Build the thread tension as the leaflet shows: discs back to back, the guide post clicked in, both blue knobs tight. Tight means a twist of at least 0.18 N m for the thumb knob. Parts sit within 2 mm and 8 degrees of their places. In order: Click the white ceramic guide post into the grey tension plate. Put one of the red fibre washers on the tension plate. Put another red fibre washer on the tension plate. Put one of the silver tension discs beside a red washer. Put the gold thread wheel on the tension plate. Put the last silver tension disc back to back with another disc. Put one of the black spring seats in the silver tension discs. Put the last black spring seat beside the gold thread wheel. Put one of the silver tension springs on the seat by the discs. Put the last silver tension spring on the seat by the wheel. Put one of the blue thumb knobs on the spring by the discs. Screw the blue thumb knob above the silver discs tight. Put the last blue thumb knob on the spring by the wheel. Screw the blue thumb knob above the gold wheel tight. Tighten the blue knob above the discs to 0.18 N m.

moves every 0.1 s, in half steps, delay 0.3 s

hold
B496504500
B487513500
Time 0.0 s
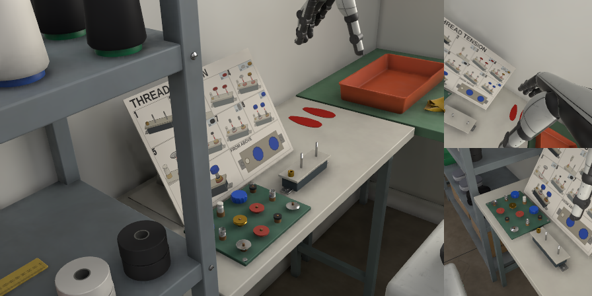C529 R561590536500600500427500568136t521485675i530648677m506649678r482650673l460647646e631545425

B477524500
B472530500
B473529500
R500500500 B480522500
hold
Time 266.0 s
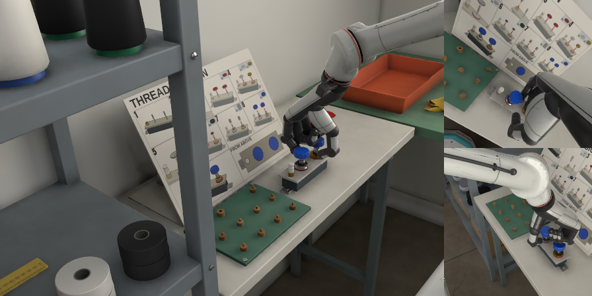C529 R549651502519597485427524564016t524540654i525593657m509562608r486557594l469556584e624544418

Rm499497496r499499494l501499496
Rm499499493r499500494
Rm500499493l501499496
Rm500499493l501499497
Rm500499494l501499497
Rm500498495
Rm500498495
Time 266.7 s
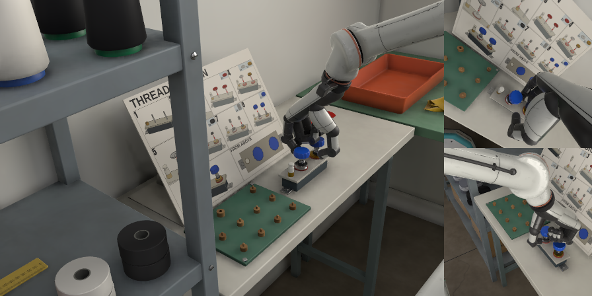C529 R549651502519597485427524564015t524541654i525593657m507561600r485558590l470555581e624544418

Rm500498496
hold
hold
R500504496507502492500
R498502498515502485500
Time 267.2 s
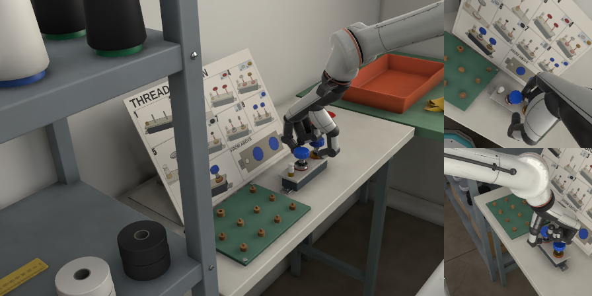C529 R549651502519597485427524564014t524541654i525593657m508558593r485558590l470554578e624544418

R498502498519502483500r499500498
R500500498517500485500r499500498
R504500494511500493500
R507500492504500498500
hold
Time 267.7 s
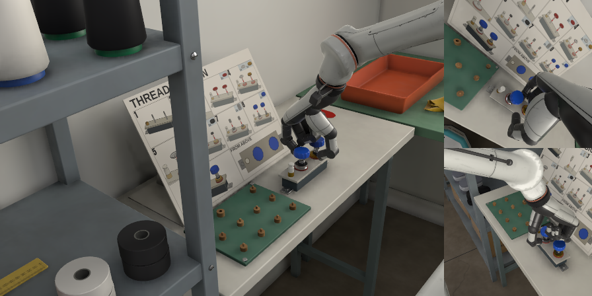C529 R549652502527596493430524567013t524541654i525592657m508557591r485557588l470554578e625544417

hold
hold
R502498498
R502498494
R503500492
R500500494
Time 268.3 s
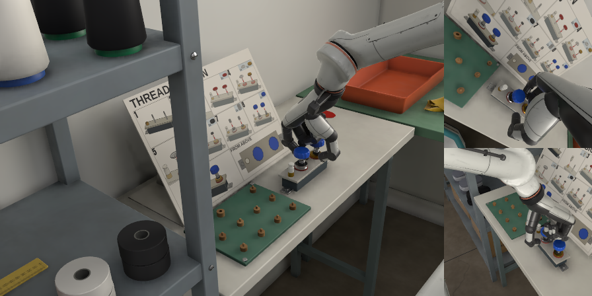C529 R550652501530595498430524568013t524541654i525592657m508557591r485557587l470554577e626544416

R498498496
hold
R500500498
R500500498
hold
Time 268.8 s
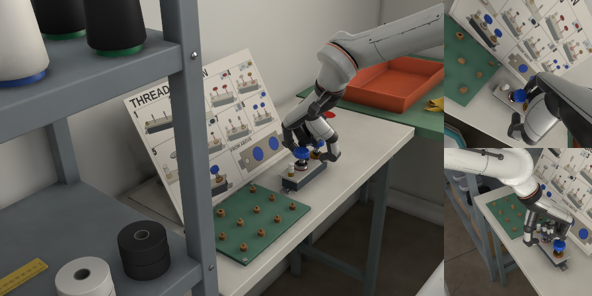C529 R550652500531595498430524568013t524541654i525592657m508557591r485557587l470554577e626544416

hold
hold
R500498498
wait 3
R500498496
R502498496
R502500494
R502500494
R500498498
R498500500m500499499
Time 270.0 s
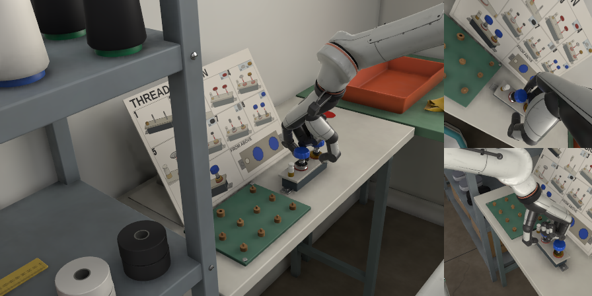C529 R550652499530595498430524568013t524541654i524593657m508557591r485557587l470554577e627544415

R496500502
R494498504
R498498500
Rm500501501
R500498496
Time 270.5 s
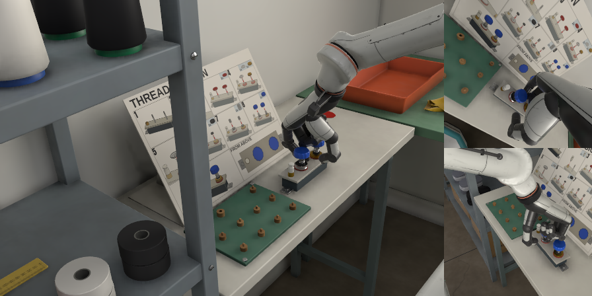C529 R550652499530595498431524568013t524541654i524593657m508557590r485557587l470554577e627544415

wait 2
R500500498
hold
R502498502
R502498506
R501498512
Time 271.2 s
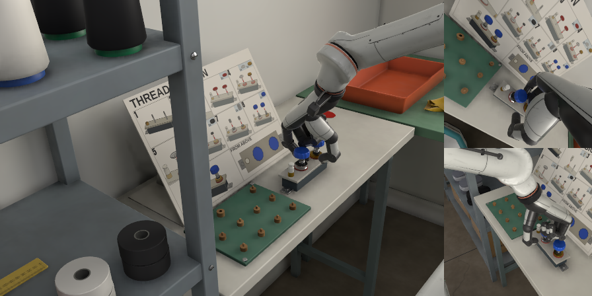C529 R550652499530595498431524568013t524541654i524593657m508557591r485557587l470554577e627544415

R501498518
R499498520
R495494518
R491484509504512506500
R492478501505524512500
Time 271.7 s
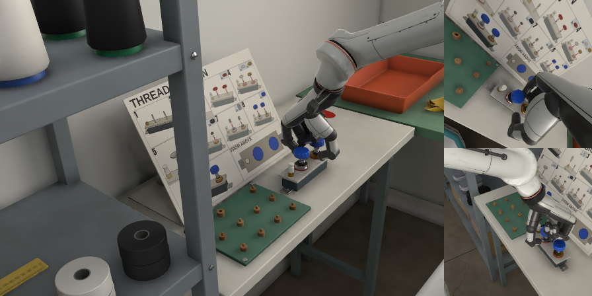C529 R550651502530595498430524568013t524541654i525592657m508557591r485557587l470554577e625544417

R492472495507528514500
R494470496507526514500
R496480498503516508500
hold
hold
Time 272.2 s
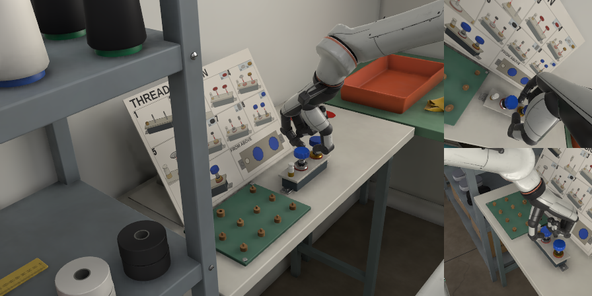C529 R547647504522598497441516579013t524541654i525592657m508557591r485557587l470554577e627544415

hold
R500488498502510506500t499497500i499503500m501504514r501500503l500502506
R496476494503520510500t499492500i499508499
R493476491505522512500m501504511r501500503
R491486491505522512500r500500503l501500503
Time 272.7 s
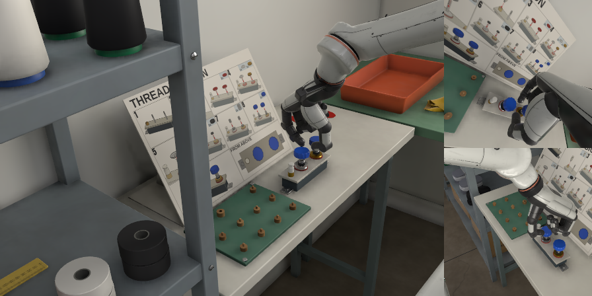C529 R546645504519598497445513583013t524541654i525592657m508558591r485557587l470554578e628544414

R491494491505524512500i500501500r500500503
R490498493503524510500
R492504493503522510500
R492506493503520510500
R496504496503514508500
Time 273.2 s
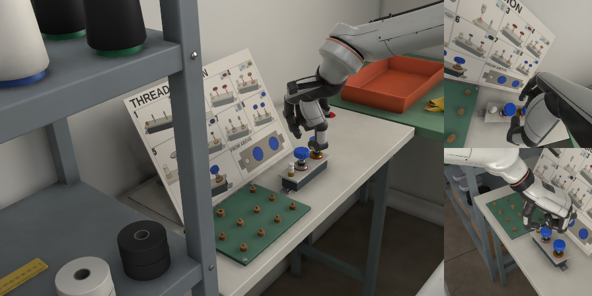C529 R543641502506600498464504593027t523533654i524600656m509562605r486557593l470555585e632544411

hold
hold
hold
R502512500
R502524500
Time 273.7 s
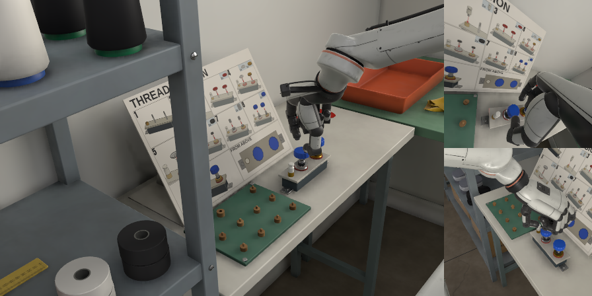C529 R542642501500600500476500597027t523533654i524600656m509562605r486557593l470555585e633544411

R502526500
R500520500
R500514500500500500500
R502510500
hold
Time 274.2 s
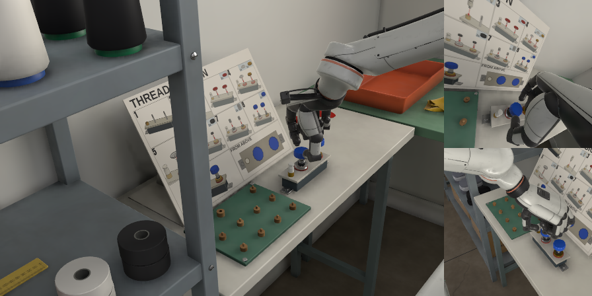C529 R542646501500600500476500597027t523533654i524600656m509562605r486557593l470555585e632544412

hold
hold
Rt501507500i500496500
hold
Ri500496500
Rt500498500i501496500
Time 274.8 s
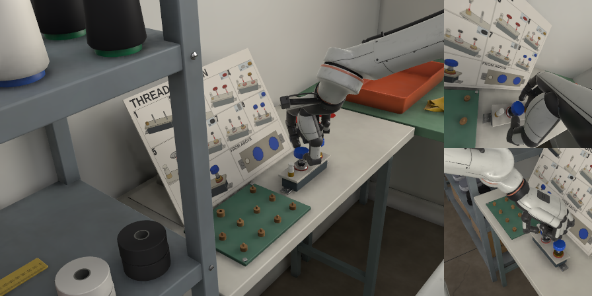C529 R542648501500600500476500597027t523533654i524600656m509562605r486557593l470555585e631544412

Ri500496501
Ri500496501
Rt500501500i499500500
Rt500507498i501495497m500500498r500500499l500501498
Rt501514496i502489495m500499495r500500496l501500496
Rt501517494i503484493l501501496
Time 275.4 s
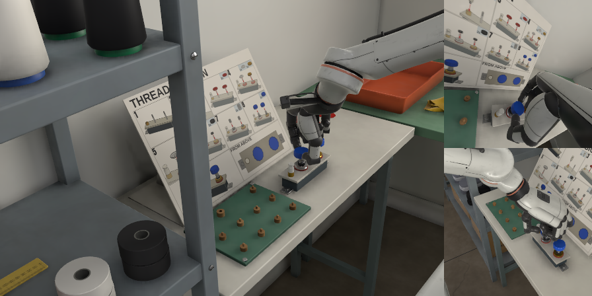C529 R542648501500600500476500597020t524536654i524593657m509562605r486557593l470555585e631544412

Rm500500495r500500496l501501496
Rt502516495i503485494m500500495r500500496l501501496
Rr500501496
Rm500500496r500501496l500501497
Rt501516494m500500496r500501496l500501497
R500500500500490500500
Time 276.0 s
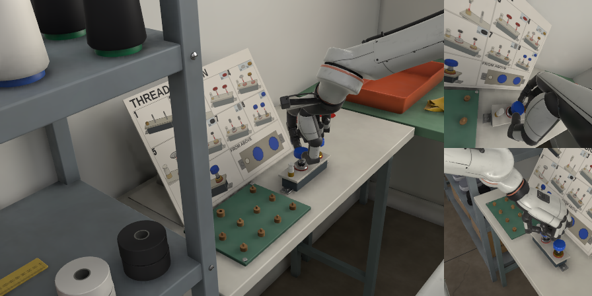C529 R542648501500600500476500597015t524540654i525592655m509561599r486557588l470557580e631544412

R500500500500476500500i502484493m500501496r500501496l500501497
R500500500500466500500
R500500500500462500500
R500500500500462500500m500502498r499502499l500501499
R502500502498464500500
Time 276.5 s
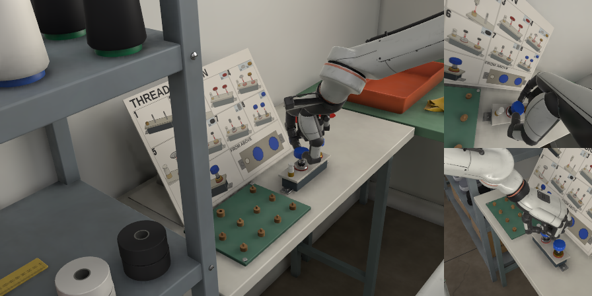C529 R542648501500600500468500595015t525540654i525592656m509562592r486558582l469558575e632544411

R502500502498464500500
R502500500500464502500
R502500500500464502500
R502500500500464500500
R500500500498464500500
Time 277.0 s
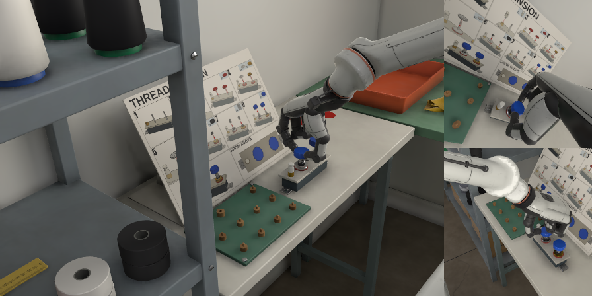C529 R542648501501600500441501580016t528540654i524592656m509564589r486560580l469560573e632544410

R500500500498462502500
R500500502498460502500
R500500500498462502500t496515494r500501499
R500500500498462502500
R502500502498462500500
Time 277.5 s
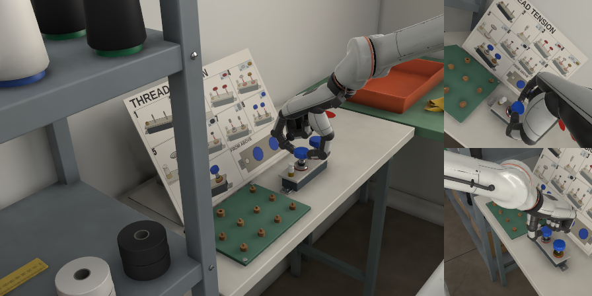C529 R541648501501600501417501556016t528540654i524592656m509564589r486560580l469560573e629544411

R502500502498462500500
R500500502496462500500
R500500502496466500500
R502500502498480500500
R502500502498492500500
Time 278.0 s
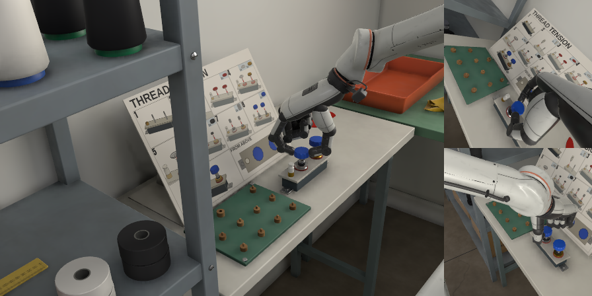C529 R541648501500600501402500520016t527540654i524592656m509564589r486561579l469560572e625544418

hold
hold
R502500500500500500500
hold
hold
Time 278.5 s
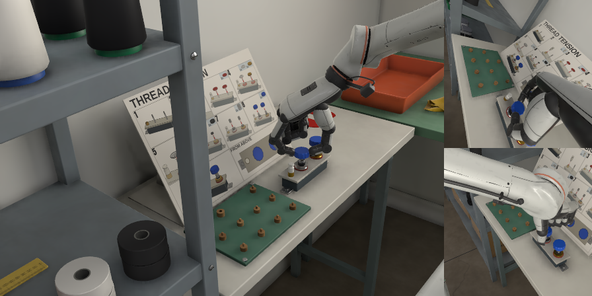C529 R541648501500600500400500504017t526540654i524592656m509564589r486561579l469560572e622544422

hold
Rt498513496i503487495
Rt499505498i501495498
Rt500499500i499500500
Rt500499500i499501500
Rt500498500i500501500
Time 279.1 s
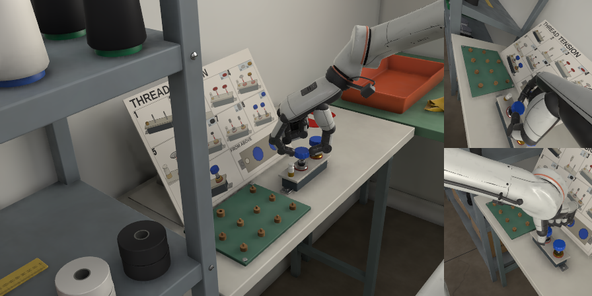C529 R541648501500600501400500504017t526540654i525592656m509564589r486561579l469560572e622544422

Rt499498500i500502500
Rt499495500i500505500m500499502r500499501l500499501
Rt498495500i499507500m500499508r500498506l501497504
R500498498t498497500i499505500m500497511r500498505l502496506
Ri499502500m500498511r500498509l501499506
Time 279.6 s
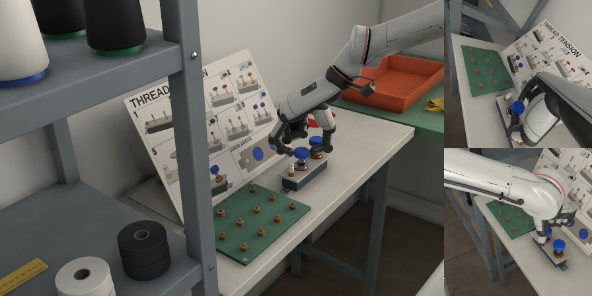C529 R541648501500600501400500504021t526537654i524595656m509564589r486561579l469560573e622544422

R502498502m500500508r500500506l501499504
R521500515498502500500m500501505r500500505
R540500527498506500500r500500503l500500502
R525500512500506500500r500500503l500500503
R499500488500506498500i501496499m500500501r500499502
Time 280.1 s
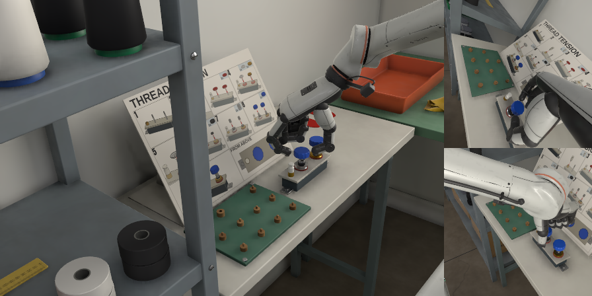C529 R541648502500600500400500504027t524533654i523601656m509562603r486558590l470556580e622544423

R490500471500506498500r500499502l501500502
R494500464500506500500i501494499l501500502
R504500462500506500500
R510500465500504500500i501493498
R479500483500504500500i501491498
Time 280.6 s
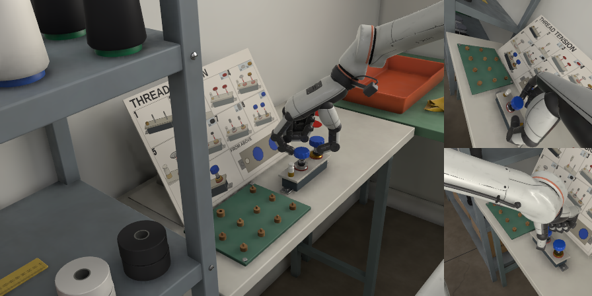C529 R544648502501600500400501509029t524533654i523604657m509562605r486557593l470556583e623544421

R442498502502506502500i501491498
R455498515500506502500i501497499
R495498520500506502500i500502500
R512498527502506502500t498502500i499504501
R510498533502506502500
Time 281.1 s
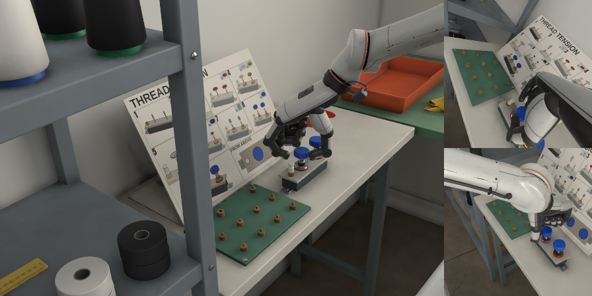C529 R539648497501600500401501515025t524533654i524597656m509562605r486557594l470556585e625544418

R500498536500506500500t496503500
R494500532500506500500t497504499
R525500510500506500500t498505499
R561498488500506500500
R546496477502506500500t501501500
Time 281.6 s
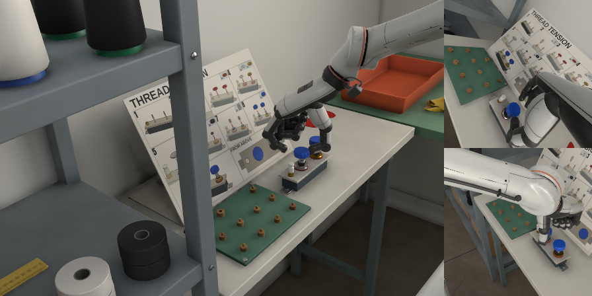C529 R539648505500600500402500521029t523530655i523600656m509562605r486557594l470556585e623544422

R503498478500506500500t502499500
R486500473498506498500t502498500
R490502465500506498500i501496498
R499500462500504500500t500499500
R504500466500504500500i501493498
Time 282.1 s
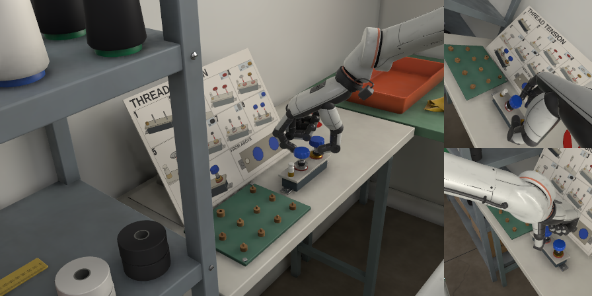C529 R545648502500600500404500527027t523534654i523603657m509562605r486557594l470556585e626544416

R475500490500506500500i501492498
R443500514500506500500i501491498
R458500523500504500500i500497500
R501498520500506502500i500502501
R518496525502506502500
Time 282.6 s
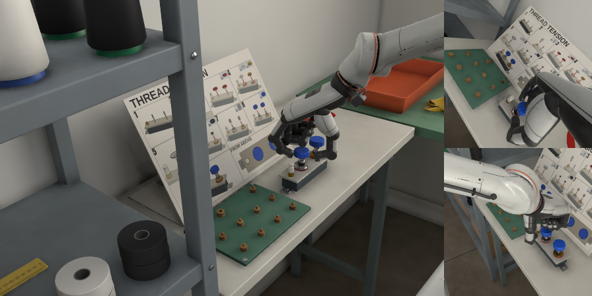C529 R540648497501600500406501533026t523533654i524598655m509562605r486557594l470556585e629544412

R516498531502506502500t497503500i500503501
R506500534500506500500t497504499
R500500532500506500500t497505499
R526498506500506500500
R560498478502506500500t500505499
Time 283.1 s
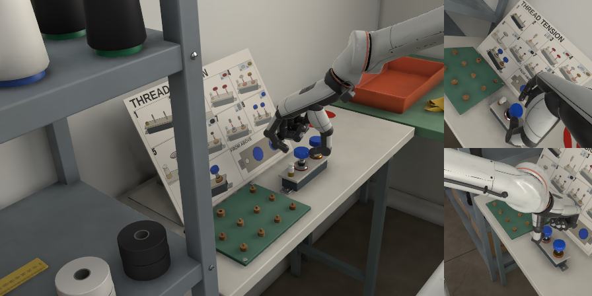C529 R540648504500600500408500538029t524530655i524600656m509562605r486557594l470556585e626544416

R542498471502506500500t501501500
R500498476500506500500t501499500
R480502475498506498500t501498500i500497499
R482500469500504498500
R494500466500504500500i501495498
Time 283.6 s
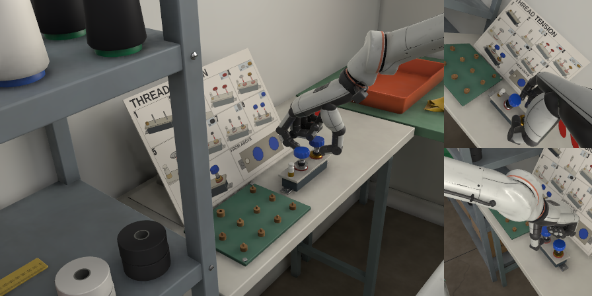C529 R546648503499600501410499544027t523535654i523603657m509562605r486557594l470556585e629544411

R498500468500506500500
R474500494500506500500i501493498
R446500523500506500500i501492498
R464500532500506500500i500497499
R503500520500506502500i500501500
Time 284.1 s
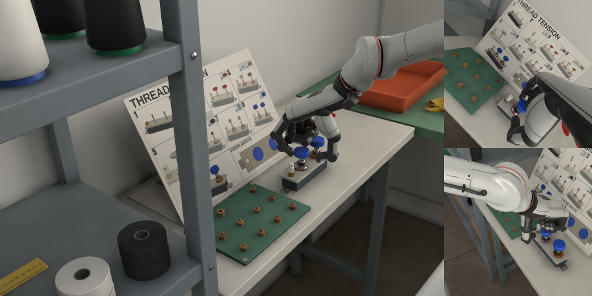C529 R543648496500600500412500548029t523533654i523605657m509562605r486557594l470556585e632544408

R523496522502506502500i499503501
R522498528t497503500
R512498533500504500500t497504500i500501501
R506500530500506500500t497505499
R528500502500508500500
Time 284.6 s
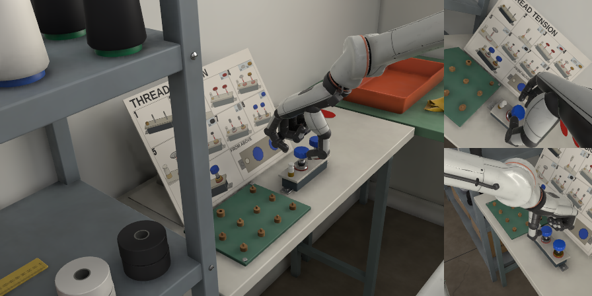C529 R539648502501600500416501554029t525530655i523600656m509562605r486557594l470556585e628544413

R554498467500506500500t500505499
R534496464502506500500t501501500
R495498478500506500500t501499500
R477502480498506498500t501498500
R478500472500506498500i501496498
